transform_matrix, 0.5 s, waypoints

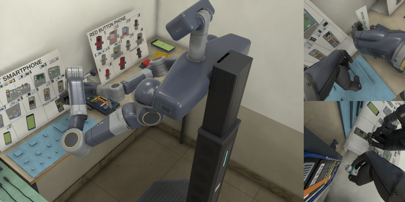R 588 80 72, 81 -47 -34, 51 86 0, 22, tips 15 27 125, 21 64 126, 4 65 125, -12 61 122, -27 60 109. L 512 207 69, -25 4 -97, -95 17 26, 28, tips 16 -17 107, 16 -77 108, 6 -43 74, -10 -40 66, -22 -40 59. Base. Camera -434 918 1078, 45 -62 -64, -79 -61 4
right matrix: -0.295 0.505 0.811 0.588 0.174 0.863 -0.475 0.080 -0.939 0.001 -0.343 0.072; gripper: 0.022; thumb: 0.015 0.027 0.125; index: 0.021 0.064 0.126; middle: 0.004 0.065 0.125; ring: -0.012 0.061 0.122; little: -0.027 0.060 0.109
left matrix: -0.176 -0.951 -0.253 0.512 -0.984 0.170 0.045 0.207 0.000 0.257 -0.966 0.069; gripper: 0.028; thumb: 0.016 -0.017 0.107; index: 0.016 -0.077 0.108; middle: 0.006 -0.043 0.074; ring: -0.010 -0.040 0.066; little: -0.022 -0.040 0.059
base: 0.000 0.000 0.000

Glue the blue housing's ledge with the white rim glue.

right matrix: -0.296 0.501 0.813 0.613 0.174 0.865 -0.470 0.073 -0.939 0.002 -0.343 0.072; gripper: 0.007; thumb: 0.017 0.034 0.123; index: 0.021 0.059 0.125; middle: 0.004 0.064 0.125; ring: -0.012 0.060 0.122; little: -0.028 0.061 0.109
left matrix: -0.176 -0.951 -0.254 0.512 -0.984 0.170 0.044 0.207 0.001 0.257 -0.966 0.070; thumb: 0.016 -0.016 0.107; index: 0.016 -0.078 0.108; little: -0.021 -0.039 0.059
